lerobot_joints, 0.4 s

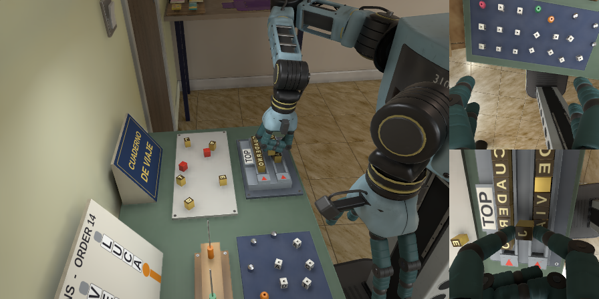R joints 102 60 -111 138 -101 78 86, 348 -179 948, 12 -2 -99, -99 12 -12, 15, tips 18 -15 132, 19 16 131, -19 -19 81, -19 12 105. L joints 127 69 -109 128 -70 95 -32, 361 241 1091, 0 0 -100, 0 -100 0, 112, tips 19 66 131, 19 -66 131, -19 -66 131, -19 66 131. Torso joints 720. Base. Camera 606 480 1504, -15 -77 -62, -98 21 -3
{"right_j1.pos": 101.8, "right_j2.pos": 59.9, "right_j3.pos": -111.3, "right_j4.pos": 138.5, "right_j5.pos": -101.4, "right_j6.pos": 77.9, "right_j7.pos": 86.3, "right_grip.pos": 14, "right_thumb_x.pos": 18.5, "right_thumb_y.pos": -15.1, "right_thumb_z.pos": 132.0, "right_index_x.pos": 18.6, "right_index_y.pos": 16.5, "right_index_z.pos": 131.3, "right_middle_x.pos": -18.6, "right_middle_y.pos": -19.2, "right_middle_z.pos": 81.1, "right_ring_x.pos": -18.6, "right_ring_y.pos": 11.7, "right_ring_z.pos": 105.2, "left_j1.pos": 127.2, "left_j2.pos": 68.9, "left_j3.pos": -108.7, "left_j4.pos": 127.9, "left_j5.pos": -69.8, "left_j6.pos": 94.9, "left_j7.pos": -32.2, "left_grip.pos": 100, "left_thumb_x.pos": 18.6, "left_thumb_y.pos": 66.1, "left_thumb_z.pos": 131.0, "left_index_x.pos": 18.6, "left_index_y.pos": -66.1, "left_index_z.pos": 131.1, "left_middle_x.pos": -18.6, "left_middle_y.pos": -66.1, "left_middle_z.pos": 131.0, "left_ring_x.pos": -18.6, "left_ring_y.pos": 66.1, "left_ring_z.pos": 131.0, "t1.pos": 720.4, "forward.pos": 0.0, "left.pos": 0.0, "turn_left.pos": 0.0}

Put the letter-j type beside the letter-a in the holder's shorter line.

{"right_j1.pos": 100.6, "right_j2.pos": 55.5, "right_j3.pos": -110.3, "right_j4.pos": 140.2, "right_j5.pos": -101.5, "right_j6.pos": 78.2, "right_j7.pos": 93.0, "right_grip.pos": 0, "right_thumb_x.pos": 18.5, "right_thumb_y.pos": -10.0, "right_thumb_z.pos": 130.5, "right_index_x.pos": 18.6, "right_index_y.pos": 7.5, "right_index_z.pos": 128.4, "right_middle_x.pos": -18.6, "right_middle_y.pos": -21.6, "right_middle_z.pos": 84.7, "right_ring_x.pos": -18.6, "right_ring_y.pos": 19.7, "right_ring_z.pos": 95.3, "left_j1.pos": 127.2, "left_j2.pos": 68.9, "left_j3.pos": -108.7, "left_j4.pos": 127.9, "left_j5.pos": -69.8, "left_j6.pos": 94.9, "left_j7.pos": -32.2, "left_grip.pos": 100, "left_thumb_x.pos": 18.6, "left_thumb_y.pos": 66.1, "left_thumb_z.pos": 131.0, "left_index_x.pos": 18.6, "left_index_y.pos": -66.1, "left_index_z.pos": 131.1, "left_middle_x.pos": -18.6, "left_middle_y.pos": -66.1, "left_middle_z.pos": 131.0, "left_ring_x.pos": -18.6, "left_ring_y.pos": 66.1, "left_ring_z.pos": 131.0, "t1.pos": 720.4, "forward.pos": 0.0, "left.pos": 0.0, "turn_left.pos": 0.0}
